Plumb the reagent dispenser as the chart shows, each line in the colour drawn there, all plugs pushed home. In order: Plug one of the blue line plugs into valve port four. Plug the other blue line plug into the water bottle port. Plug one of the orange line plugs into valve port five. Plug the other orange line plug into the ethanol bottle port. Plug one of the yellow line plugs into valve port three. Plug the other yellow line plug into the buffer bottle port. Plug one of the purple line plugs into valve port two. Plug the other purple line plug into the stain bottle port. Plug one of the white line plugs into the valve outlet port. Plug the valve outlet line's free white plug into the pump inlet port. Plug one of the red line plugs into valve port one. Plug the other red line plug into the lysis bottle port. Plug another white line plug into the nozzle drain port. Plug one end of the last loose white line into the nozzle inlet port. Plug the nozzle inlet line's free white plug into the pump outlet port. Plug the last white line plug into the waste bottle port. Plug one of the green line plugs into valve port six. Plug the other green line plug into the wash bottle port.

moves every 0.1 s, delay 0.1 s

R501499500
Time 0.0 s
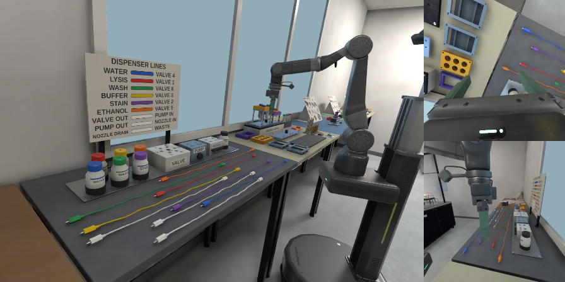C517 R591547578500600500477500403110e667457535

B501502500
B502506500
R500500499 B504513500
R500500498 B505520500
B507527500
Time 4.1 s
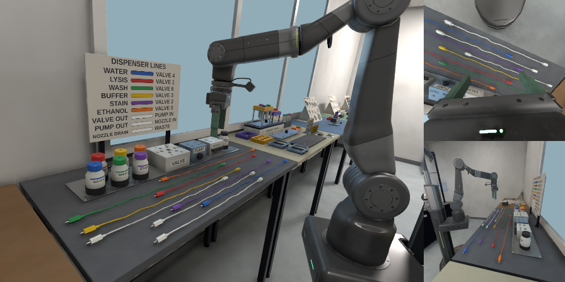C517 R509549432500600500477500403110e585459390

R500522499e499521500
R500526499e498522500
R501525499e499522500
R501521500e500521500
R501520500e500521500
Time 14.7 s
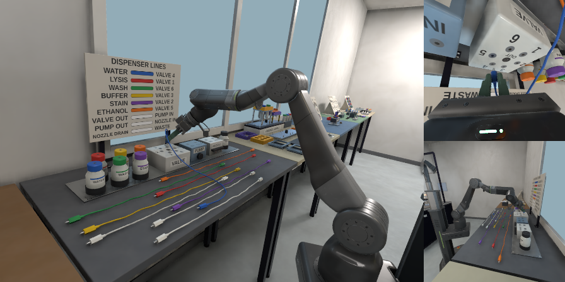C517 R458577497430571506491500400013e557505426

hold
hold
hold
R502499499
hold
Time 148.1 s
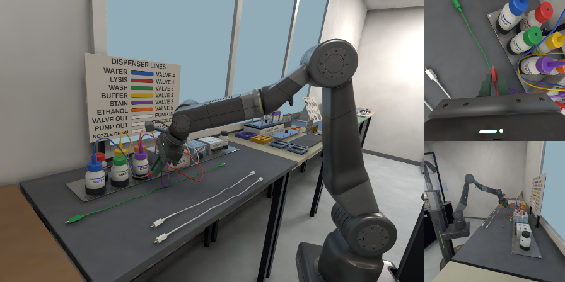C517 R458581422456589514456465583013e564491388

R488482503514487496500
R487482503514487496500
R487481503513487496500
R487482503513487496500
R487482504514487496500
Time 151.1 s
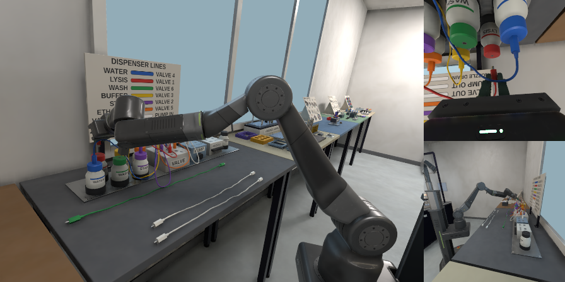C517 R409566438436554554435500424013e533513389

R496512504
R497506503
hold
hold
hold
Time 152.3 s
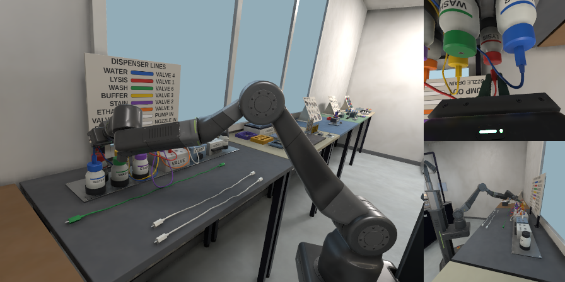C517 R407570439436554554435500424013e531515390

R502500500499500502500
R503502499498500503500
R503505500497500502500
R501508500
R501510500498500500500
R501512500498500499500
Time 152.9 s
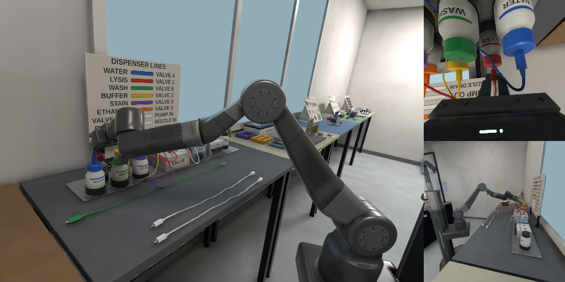C517 R408572439434554553435496424013e532515390

R500513500
R500514500499500497500
R500512500
hold
hold
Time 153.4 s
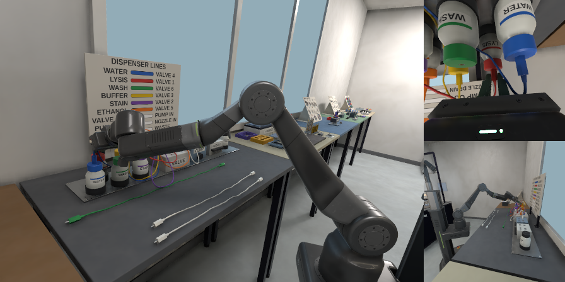C517 R408574439434554552435495424013e531515391

R501506499499500499500
R501502499500499500510
R501501499500499500500
hold
hold
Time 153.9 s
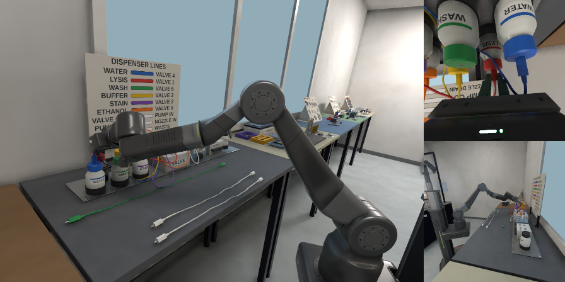C517 R408574439434553552436495423013e531515391

hold
hold
R502497499
R505496497500501500500
R510492494499501500500
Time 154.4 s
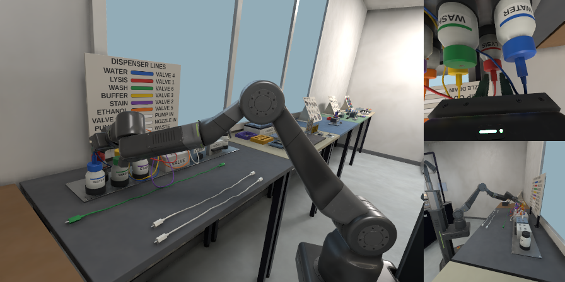C517 R408574439434554552436495424023e532514390

R516486489496502500500
R521480485493504499500
R523476483490506499500
R524474482487507498500
R524474483485508498500
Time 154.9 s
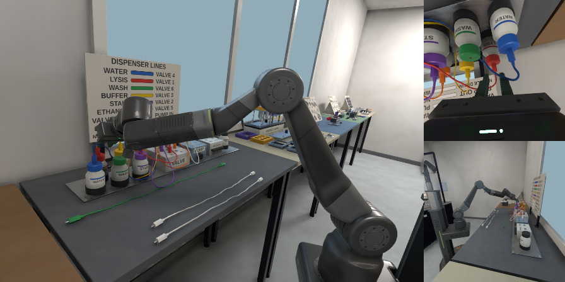C517 R418564431439562549430485431023e541505386

R523476483484509497500
R523482482483509497500
R523490482483509497500
R524500482483510498500
R524507481484510498500
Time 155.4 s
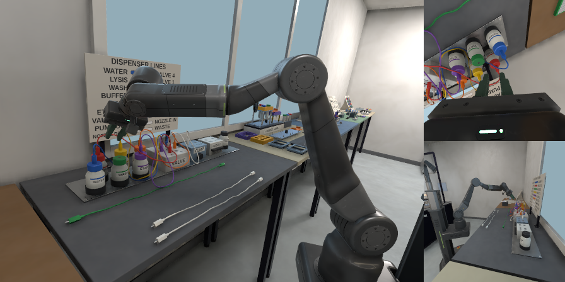C517 R430557421448577537419469451023e550499383

R525511480484509497500
R525511480483509497500
R525512480483509498500
R525512480484509498500
R525513480483509497500
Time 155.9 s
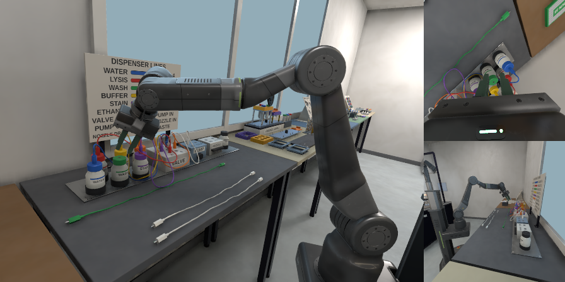C517 R442563410456587520411461476023e558494382

R525512480483509497500
R525512481483509498500
R525512481484509498500
R525512481484509497500
R525512480483509497500
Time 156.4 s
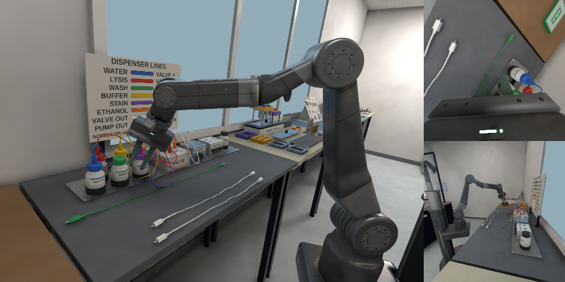C517 R455570399461592499408461503023e565490383

R525512480483509498500
R525512480483509498500
R525512480483509498500
R525512480484509497500
R525512480484509497500
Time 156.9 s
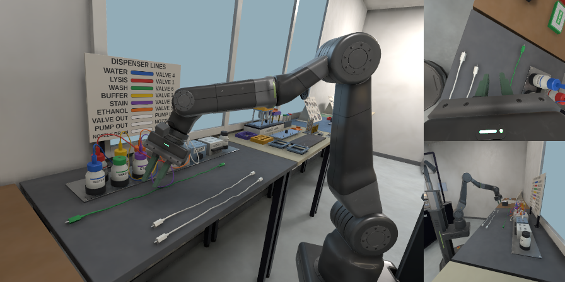C517 R467577387461589477410469530023e574487383

R525512480483509498500
R525512481483509498500
R523513482484509498500
R518516483484509497500
R512519484483509498500
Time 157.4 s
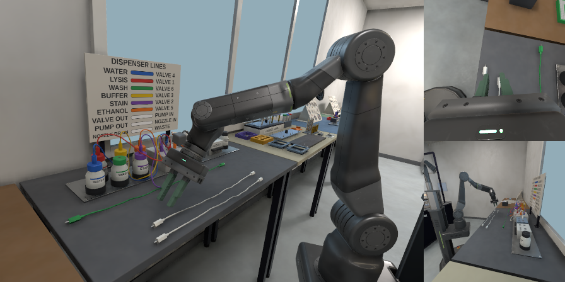C517 R478584378459582460416482551023e579485384

R505522488484508498500
R500521492487507498500
R498517495490505498500
R499511497494503499500
R500505498497501500500
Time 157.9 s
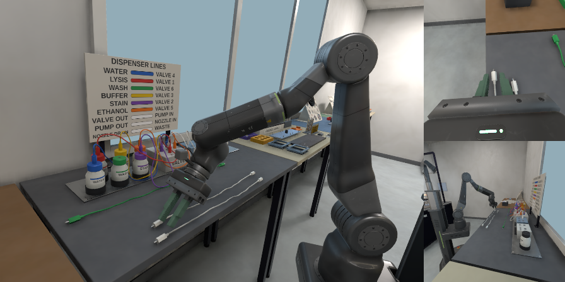C517 R479595373455572447423499564023e572488387

hold
hold
R500503499
R499508498
R498514496500499500500
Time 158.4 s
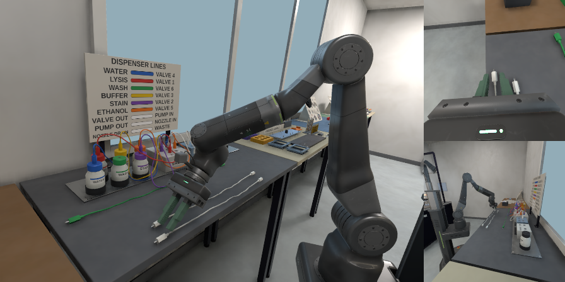C517 R479597372455571446423499564023e570489387

R498516496
R499512497
R500507498
hold
R501500500
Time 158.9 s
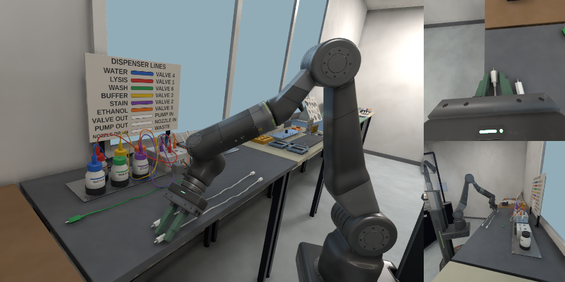C517 R478602370455571446423500563023e565491387

R501499500500500500477
hold
hold
hold
hold
hold
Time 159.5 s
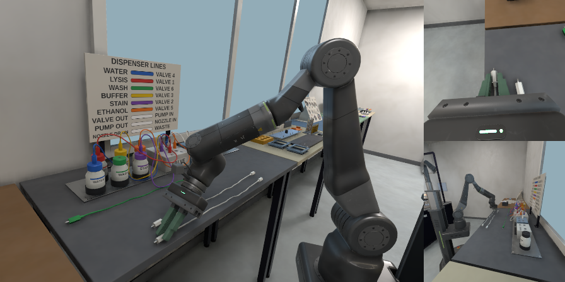C517 R478602370455571446423500563013e565491387

hold
R501495501
R501489501501499500500
R501478502504497501500
R502470505507495501500
R505468515510494501500
R507471527512493501500
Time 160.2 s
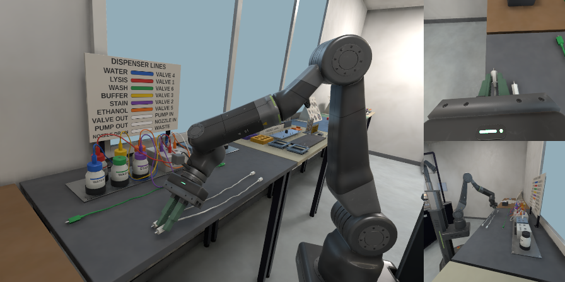C517 R478592372457574449419495559013e574487386

R509478540513491501500
R511484548513491501500
R512488552513491501500
R512488553514491501500
R512489554514491501500
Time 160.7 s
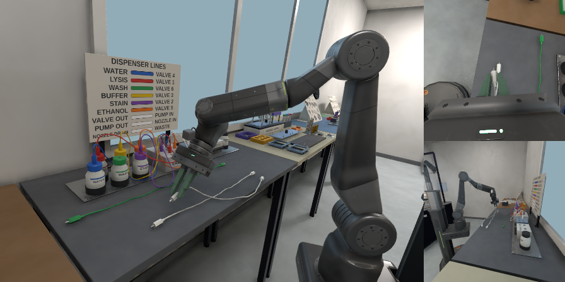C517 R484582395464585461411481542013e581485389

R512489554514491500500
R512489553514491501500
R512489553514491501500
R512489553514491501500
R512489553514491501500
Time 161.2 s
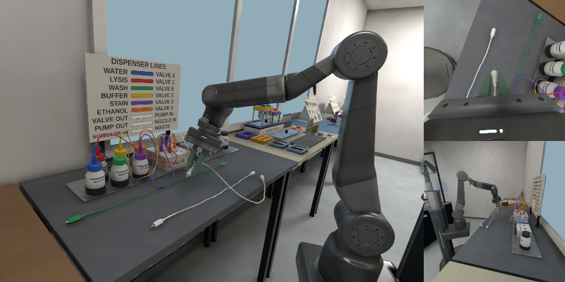C517 R491576424468592478406472521013e583485393

R512489553514491501500
R513489553514491501500
R512489553514491501500
R512489553514491501500
R512489553515491501500
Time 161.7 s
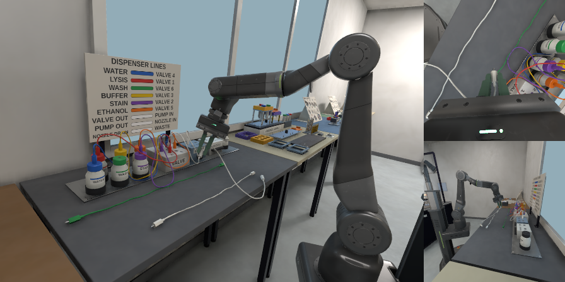C517 R498571452469595496405469497013e584485398

R512489553515491501500
R512489553514491501500
R512489553514491501500
R512488553514491502500
R512488553514491502500
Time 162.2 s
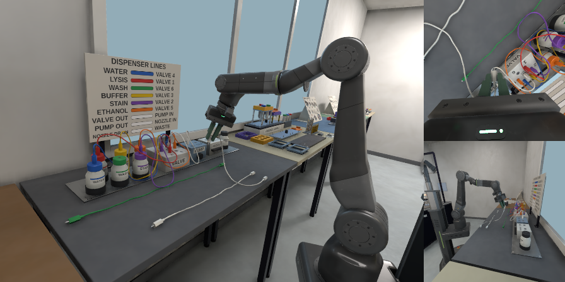C517 R505565478467594513407471476013e583486403

R512489553514492501500
R511490553514492501500
R510492553514491501500
R508494553514491501500
R505497554514491501500
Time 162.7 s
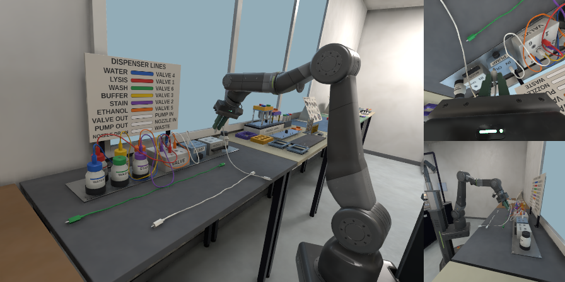C517 R512560510461587532415480452013e581490415

R502500554514491502500
R501502554515491502500
R501504552514492501500
R499509545513492501500
R497516536511493501500
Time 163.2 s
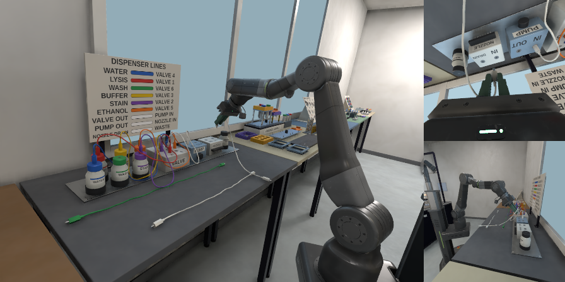C517 R514562539454577545424493435013e577498431

R496524524509495501500
R494529515506497501500
R494526508503498501500
R495520505
R496512503
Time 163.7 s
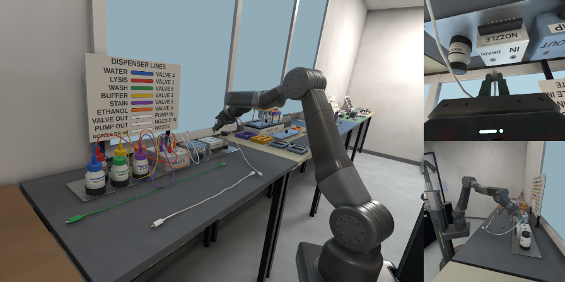C517 R511574550450571550429500429013e574503438

R497505502
R499500500
R500499499
hold
hold
hold
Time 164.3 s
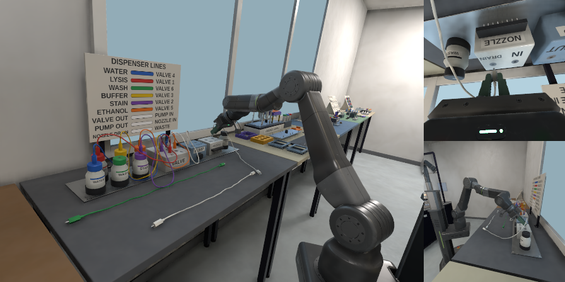C517 R510577551450571550429500429013e573505440

hold
hold
R501499498
hold
R500498498
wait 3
R501500499
R502502500
R502504500
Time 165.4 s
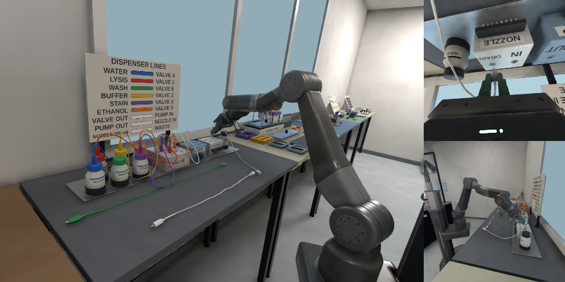C517 R509578551450571550429500429013e573505440

R502505500
R501507499
R501508499500500499500
R500509499499500499500
R500511499
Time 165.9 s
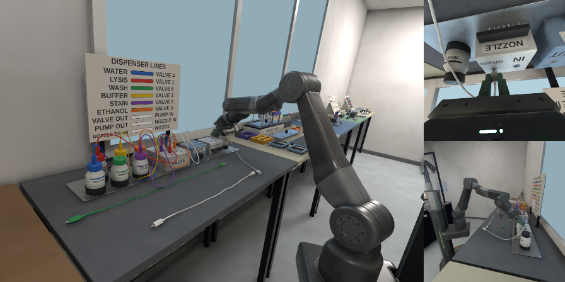C517 R510581551450571550429500429013e572506441

R500512499498500498500
R500514499
hold
hold
R500505499499500499500
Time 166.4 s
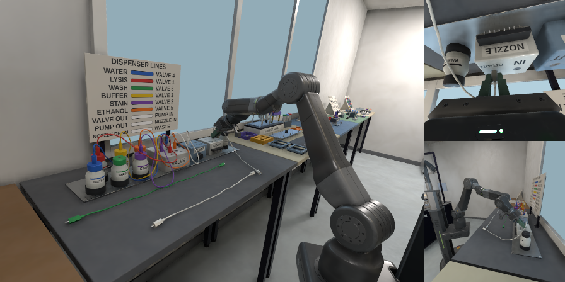C517 R510582551450571550429500429013e572507441

R500501499500500500510
R500500499
hold
hold
R501498498
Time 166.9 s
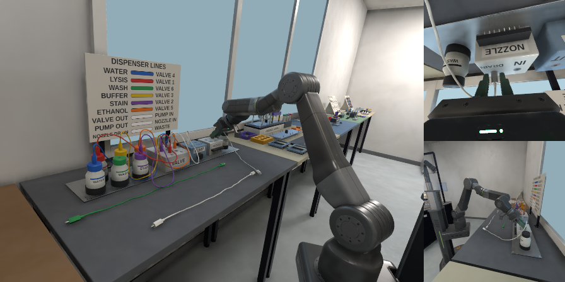C517 R510583551450571550429500429023e572507441

R504494495
R507490493500499499500
R512483488501497497500
R517478484501495494500
R521474480501494491500
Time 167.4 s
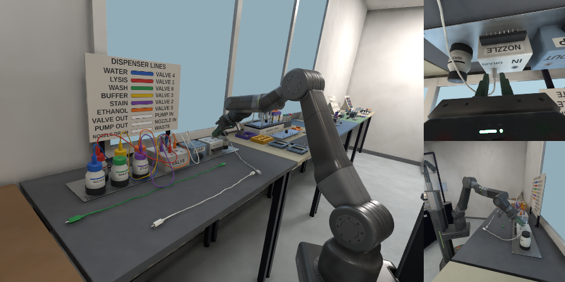C517 R514576547451573549432504427023e576502436

R522474479500492488500
R522475478500490486500
R522477478501489485500
R520483476501489485500
R517489473501490485500
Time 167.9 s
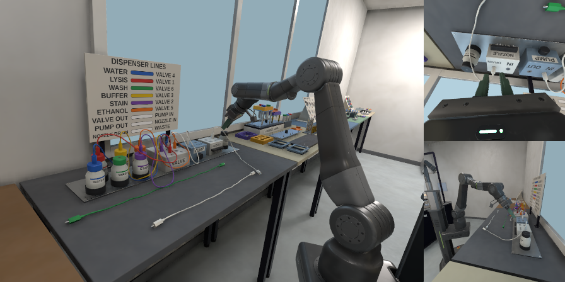C517 R525564535463583542449519416023e581495427

R515496470501490485500
R513502468501489485500
R512505468501489485500
R511505468501489485500
R512506467500489485500
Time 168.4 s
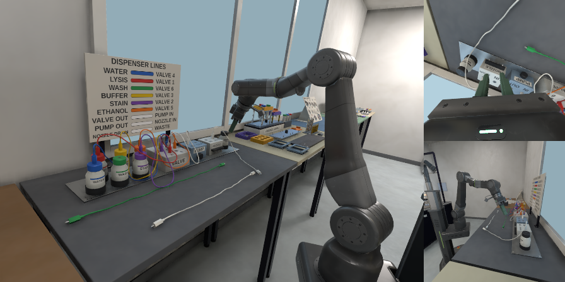C517 R531565518479591537474531409023e584490416

R512506467500489485500
R512506467501489485500
R511505466501489485500
R511505466501490485500
R511505467501490485500
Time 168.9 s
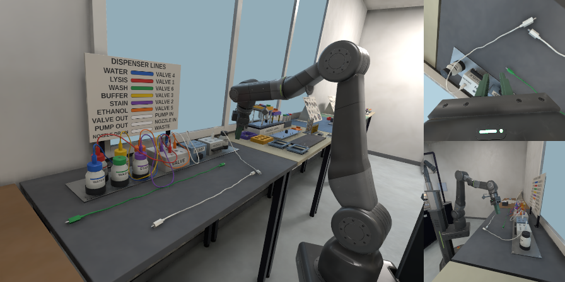C517 R537569501498594535502535406023e586486407

R512505467501489485500
R512506467501489485500
R512506467501489485500
R511506468501489485500
R511506468501490485500
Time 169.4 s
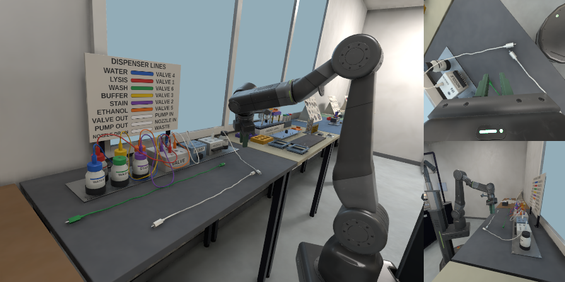C517 R542572484516591538531532410023e590484398

R512506467500490485500
R512506467500489485500
R511506467501489485500
R511506468501489485500
R511507470501490485500
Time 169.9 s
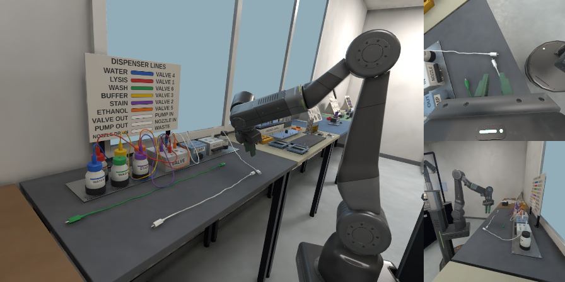C517 R548575466533584544556520420023e592483392

R511511476501490485500
R510516483500490485500
R508520493500490486500
R507521500500491488500
R505517503500493491500
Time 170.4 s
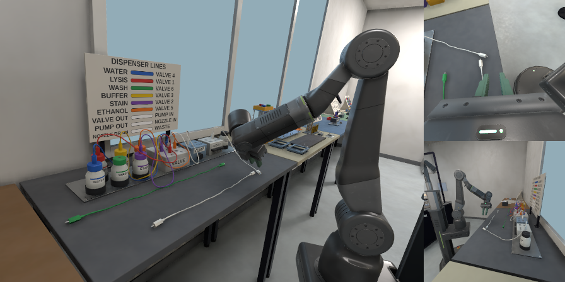C517 R552584459545573552573504432023e586484392

R503511503500496495500
R502506501
hold
R501499500500500500500
R500499500
R500500501
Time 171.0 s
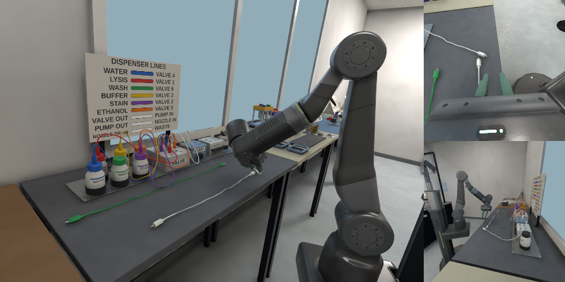C517 R553587460546571553575500434023e583485393

R500503506
R501506514501499500500
R501511526
R501514534500498500500
R501517538
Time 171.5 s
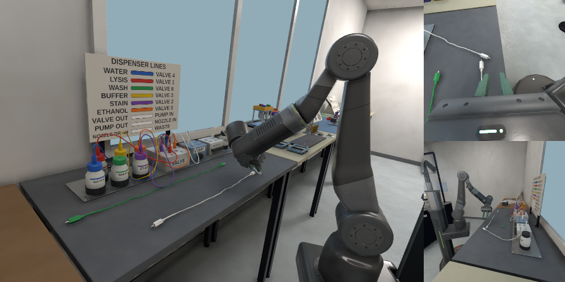C517 R554591468546570554576500435023e578487399

R501518535500498500500
R502519526
R503519516
R503514508
R502508503
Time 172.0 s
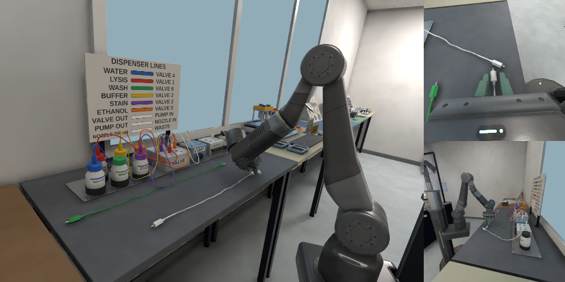C517 R555601482545571555577500437023e571491409

R501503500500499500500
hold
hold
R500499499501500500476
hold
